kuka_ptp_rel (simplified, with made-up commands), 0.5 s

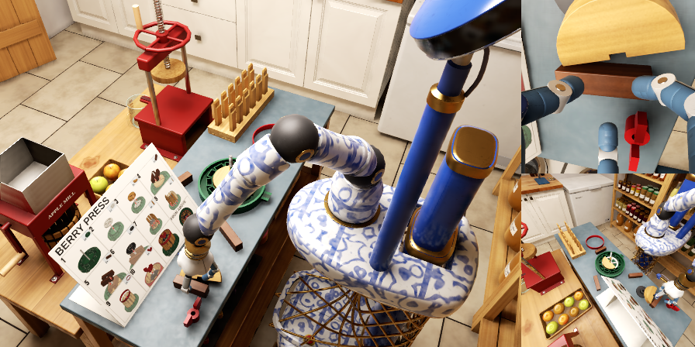R joints -64 42 -18 107 11 27 -114, 386 351 72, 16 2 -99, -90 41 -14, 46, tips 0 -31 147, 26 15 147, -27 16 147. Torso joints 578. Base. Camera -25 831 1164, 28 -62 -74, -91 -42 1

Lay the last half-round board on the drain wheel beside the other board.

PTP_REL {A1 0.50, A2 3.17, A3 0.67, A4 0.76, A5 1.87, A6 -3.69, A7 -0.62}
GRIP(46.0)
